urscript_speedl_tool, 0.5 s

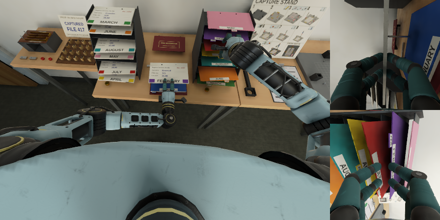R 290 385 492, 15 50 85, 9 -87 49, 12, tips 19 -14 131, 19 14 131, -19 14 131, -19 -14 131. L 18 520 388, 2 -1 100, 1 100 1, 0, tips 19 8 130, 19 -8 130, -19 -9 130, -19 8 130. Base. Head 4 67. Camera 615, 0 92 39, 100 0 0

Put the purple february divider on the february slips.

speedl(in_tool([0.001, 0.002, 0.004, 0.00, 0.00, 0.00]), a=5) # right
rq_move(228) # right
set_thumb([0.000, 0.000, 0.000]) # right
set_index([0.000, 0.000, 0.000]) # right
set_middle([0.000, 0.000, 0.000]) # right
set_ring([0.000, 0.000, 0.000]) # right
speedl(in_tool([0.000, 0.008, 0.000, -0.03, 0.00, 0.00]), a=5) # left
rq_move(255) # left
set_thumb([0.000, 0.000, 0.000]) # left
set_index([0.000, 0.000, 0.000]) # left
set_middle([0.000, 0.000, 0.000]) # left
set_ring([0.000, 0.000, 0.000]) # left
set_base([0.000, 0.000, 0.000])
set_head([0.00, 0.00])
